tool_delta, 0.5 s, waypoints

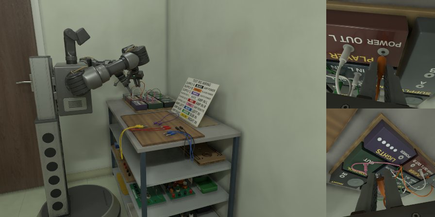R -190 279 1744, 12 86 49, -97 0 24, 12. L -294 398 2100, 48 87 10, -20 0 98, 12. Base. Camera 501, 0 26 97, 100 0 0

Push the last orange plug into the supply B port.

R500500500500500500488 L508502514499499500488 B500500500
